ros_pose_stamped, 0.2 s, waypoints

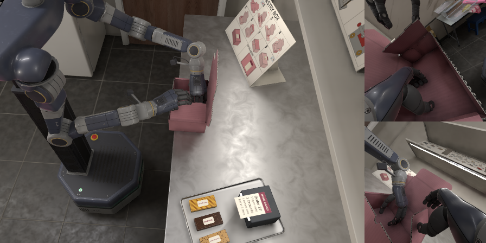R 498 -58 157, 58 37 -73, 63 37 69, 50, tips 12 15 124, 21 79 126, 4 79 125, -12 80 121, -27 82 109. L 550 63 17, 1 1 -100, -13 99 1, 50, tips 15 -14 125, 21 -78 125, 4 -80 125, -12 -80 121, -28 -82 109. Base. Camera 530 -801 1130, -2 56 -83, 100 6 2
right_pose: {position: {x: 0.4980, y: -0.0583, z: 0.1575}, orientation: {x: 0.458, y: 0.809, z: 0.326, w: 0.174}}
right_gripper: {position: 0.0497}
right_thumb: {thumb_x: 0.0122, thumb_y: 0.0147, thumb_z: 0.1243}
right_index: {index_x: 0.0212, index_y: 0.0794, index_z: 0.1257}
right_middle: {middle_x: 0.0039, middle_y: 0.0793, middle_z: 0.1254}
right_ring: {ring_x: -0.0121, ring_y: 0.0802, ring_z: 0.1214}
right_little: {little_x: -0.0273, little_y: 0.0819, little_z: 0.1091}
left_pose: {position: {x: 0.5504, y: 0.0629, z: 0.0175}, orientation: {x: -0.064, y: 0.998, z: 0.004, w: 0.005}}
left_gripper: {position: 0.0501}
left_thumb: {thumb_x: 0.0148, thumb_y: -0.0142, thumb_z: 0.1245}
left_index: {index_x: 0.0213, index_y: -0.0783, index_z: 0.1250}
left_middle: {middle_x: 0.0040, middle_y: -0.0804, middle_z: 0.1252}
left_ring: {ring_x: -0.0124, ring_y: -0.0799, ring_z: 0.1213}
left_little: {little_x: -0.0277, little_y: -0.0819, little_z: 0.1091}
base: {forward: 0.0000, left: 0.0000, turn_left: 0.000}

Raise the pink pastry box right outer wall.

right_pose: {position: {x: 0.5037, y: -0.0312, z: 0.1277}, orientation: {x: 0.464, y: 0.829, z: 0.277, w: 0.147}}
right_gripper: {position: 0.0478}
right_thumb: {thumb_x: 0.0162, thumb_y: 0.0167, thumb_z: 0.1243}
right_index: {index_x: 0.0212, index_y: 0.0795, index_z: 0.1258}
right_middle: {middle_x: 0.0039, middle_y: 0.0794, middle_z: 0.1254}
right_ring: {ring_x: -0.0121, ring_y: 0.0803, ring_z: 0.1215}
right_little: {little_x: -0.0279, little_y: 0.0816, little_z: 0.1095}
left_pose: {position: {x: 0.5498, y: 0.0679, z: 0.0058}, orientation: {x: -0.065, y: 0.998, z: 0.020, w: -0.001}}
left_gripper: {position: 0.0485}
left_thumb: {thumb_x: 0.0150, thumb_y: -0.0148, thumb_z: 0.1245}
left_index: {index_x: 0.0213, index_y: -0.0793, index_z: 0.1260}
left_middle: {middle_x: 0.0029, middle_y: -0.0773, middle_z: 0.1264}
left_ring: {ring_x: -0.0124, ring_y: -0.0800, ring_z: 0.1213}
left_little: {little_x: -0.0274, little_y: -0.0812, little_z: 0.1091}
